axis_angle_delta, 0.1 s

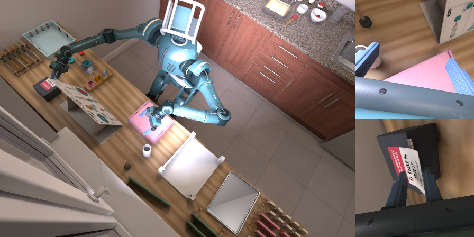R 714 -440 92, 72 10 -69, -68 -11 -73, 25. L 486 236 214, 57 -29 -77, -45 -89 0, 110. Base. Camera 799 654 1357, -39 -25 -89, -74 66 14

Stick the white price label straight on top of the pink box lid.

right position: -0.1 0.0 0.2; rotation: 0.01 -1.00 -0.02 0.5; gripper: 1.9
left position: 0.0 0.0 0.0
base: 0.0 0.0 0.0
